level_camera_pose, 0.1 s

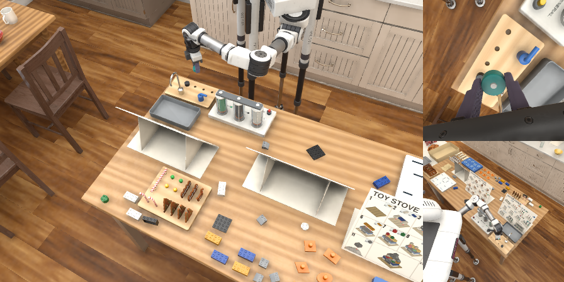R -173 1234 1295, -1 100 0, 33 0 -94, 35. Base. Camera 2249, -6 82 56, 100 8 0
R457809574499600500533500406035 B500500500

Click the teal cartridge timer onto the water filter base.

R469809566500600500546500411000
